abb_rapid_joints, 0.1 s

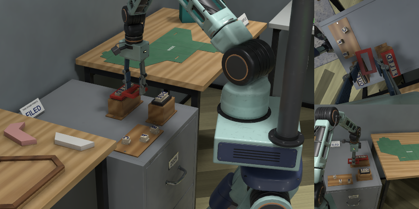R joints 34 50 -16 86 17 46 -122, 431 -397 859, 0 0 -100, 91 -42 0, 52. Torso joints 378. Base. Camera 40 1317 1694, 16 -87 -46, -98 -18 0
MoveAbsJ [33.6,50.1,-16.4,86.4,17.2,45.8,-121.8], vmax, fine, tool0;
g_MoveTo 52.4;
Set_torso [378.2];
Set_base [0.0,0.0,0.0];

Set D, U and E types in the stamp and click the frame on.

MoveAbsJ [39.5,49.6,-15.3,89.1,16.7,43.8,-130.9], vmax, fine, tool0;
g_MoveTo 44.1;
Set_base [-0.1,0.1,0.0];
